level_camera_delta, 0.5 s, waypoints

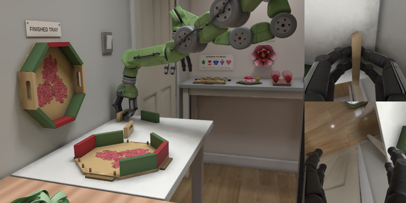R 123 148 1484, 0 100 0, -65 0 -76, 126, tips 18 -74 147, 18 74 147, -18 74 147, -18 -74 147. L -135 329 1342, -19 98 9, -90 -21 39, 7, tips 19 11 145, 18 -12 146, -18 -12 146, -18 11 146. Base. Camera 351, 0 20 98, 100 2 0

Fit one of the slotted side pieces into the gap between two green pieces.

R500500500 L511445458498522498493t500468478i500544467m500545466r500455466 B499500500
